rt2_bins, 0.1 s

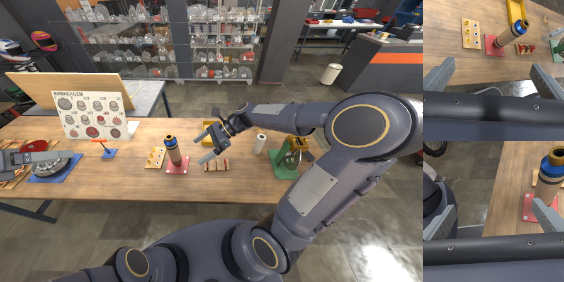R 385 -41 1064, -9 83 -56, 99 1 -14, 110. L 369 361 1166, 50 -58 -64, -37 -81 45, 110. Base. Head -12 49. Camera 48 -16 1499, 64 -14 -75, -22 -98 0

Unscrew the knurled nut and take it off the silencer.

0 128 128 128 128 128 128 0 140 117 123 135 134 111 0 128 128 128 128 128
